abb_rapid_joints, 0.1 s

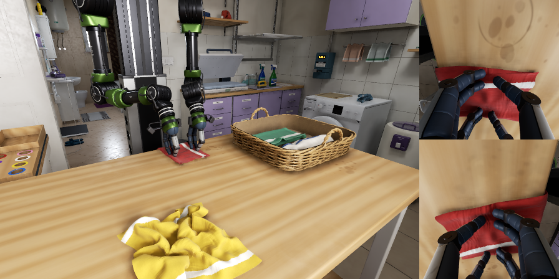R joints -26 -9 109 -14 -64 -150, 433 -60 898, -3 9 -100, -100 0 3, 12, tips 0 -15 145, 12 15 147, -12 15 147. L joints -29 -8 108 -15 -64 -147, 433 44 898, -2 -9 -100, 100 0 -2, 13, tips 0 15 145, 12 -15 146, -12 -15 147. Torso joints 733. Base. Camera 1190 -361 1263, -79 49 -36, 53 85 0
T_ROB_R: MoveAbsJ [-26.0,-9.0,109.2,-13.8,-64.2,-149.9], vmax, fine, tool0;
T_ROB_R: g_MoveTo 12.2;
T_ROB_R: Set_thumb [0.0,-14.7,145.4];
T_ROB_R: Set_index [11.5,14.5,146.5];
T_ROB_R: Set_middle [-11.5,14.8,146.9];
T_ROB_L: MoveAbsJ [-28.6,-8.2,108.4,-15.3,-64.3,-147.3], vmax, fine, tool0;
T_ROB_L: g_MoveTo 13.1;
T_ROB_L: Set_thumb [0.0,15.4,145.4];
T_ROB_L: Set_index [11.5,-14.6,146.5];
T_ROB_L: Set_middle [-11.5,-14.9,146.6];
Set_torso [733.1];
Set_base [0.0,0.0,0.0];

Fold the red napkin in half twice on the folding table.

T_ROB_R: MoveAbsJ [-24.5,-6.3,106.5,-12.8,-63.8,-151.6], vmax, fine, tool0;
T_ROB_R: g_MoveTo 14.7;
T_ROB_R: Set_thumb [0.0,-17.3,146.2];
T_ROB_R: Set_index [11.5,13.8,146.6];
T_ROB_R: Set_middle [-11.5,14.7,146.9];
T_ROB_L: MoveAbsJ [-27.0,-5.5,105.6,-14.3,-63.8,-148.9], vmax, fine, tool0;
T_ROB_L: g_MoveTo 16.7;
T_ROB_L: Set_thumb [0.0,19.4,146.4];
T_ROB_L: Set_index [11.5,-14.9,146.9];
T_ROB_L: Set_middle [-11.5,-14.6,146.8];
